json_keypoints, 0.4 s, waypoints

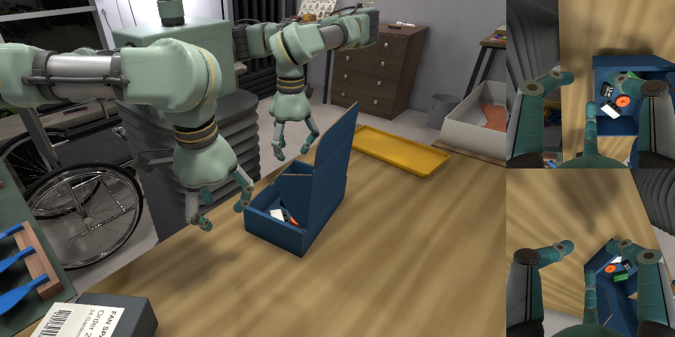R 474 -246 146, -5 13 -99, -35 93 14, 52, tips 0 -35 146, 28 16 146, -30 17 146. L 399 37 111, 0 0 -100, 78 63 0, 54, tips 0 35 146, 30 -17 147, -31 -17 147. Base. Camera 806 -463 485, -61 56 -56, 70 71 -5
{"right": {"points": [481.0, -261.5, 264.5, 486.8, -279.4, 140.7, 462.0, -212.7, 150.7], "thumb": [0.0, -34.6, 146.1], "index": [28.3, 16.4, 145.9], "middle": [-30.1, 17.0, 146.1]}, "left": {"points": [399.1, 37.1, 230.5, 427.7, 60.5, 110.6, 370.6, 14.1, 110.5], "thumb": [0.0, 34.7, 146.2], "index": [29.8, -17.2, 146.7], "middle": [-30.7, -17.2, 147.0]}, "base": [0.0, 0.0, 0.000]}

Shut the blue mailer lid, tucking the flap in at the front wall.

{"right": {"points": [464.2, -258.5, 301.2, 491.0, -264.8, 179.8, 440.8, -221.7, 184.6], "thumb": [0.0, -32.9, 146.0], "index": [26.7, 14.6, 146.0], "middle": [-27.7, 16.2, 146.1]}, "left": {"points": [392.3, 114.1, 226.5, 389.5, 148.6, 105.8, 395.0, 75.1, 107.2], "thumb": [0.0, 34.9, 146.3], "index": [29.6, -17.0, 146.6], "middle": [-30.4, -17.0, 146.9]}}
